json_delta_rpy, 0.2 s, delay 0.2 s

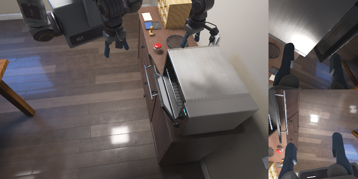R 311 1 1264, 0 0 -100, 0 -100 0, 72. L 377 343 1210, 0 0 -100, 0 -100 0, 72. Base. Camera 780 -189 1712, -49 28 -82, 50 86 0

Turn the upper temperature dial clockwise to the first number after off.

{"base": {"forward": 39.4, "left": -13.6, "turn_left": 3.9}}
